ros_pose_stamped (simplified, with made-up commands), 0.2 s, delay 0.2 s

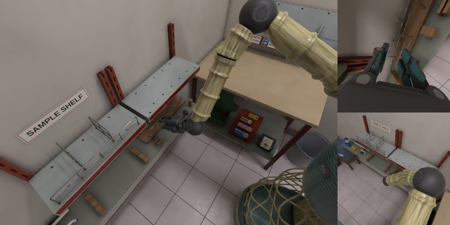R 849 -169 142, 78 -29 -55, -51 20 -83, 35. Base. Camera 617 352 951, 22 -58 -79, -96 -29 -6
pose: {position: {x: 0.8493, y: -0.1692, z: 0.1416}, orientation: {x: -0.499, y: 0.726, z: -0.387, w: 0.273}}
gripper: {position: 0.0347}
base: {forward: 0.0000, left: 0.0000, turn_left: 0.000}

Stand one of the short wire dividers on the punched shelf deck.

pose: {position: {x: 0.8740, y: -0.1691, z: 0.1281}, orientation: {x: -0.511, y: 0.740, z: -0.356, w: 0.255}}
base: {forward: 0.0001, left: 0.0000, turn_left: 0.000}
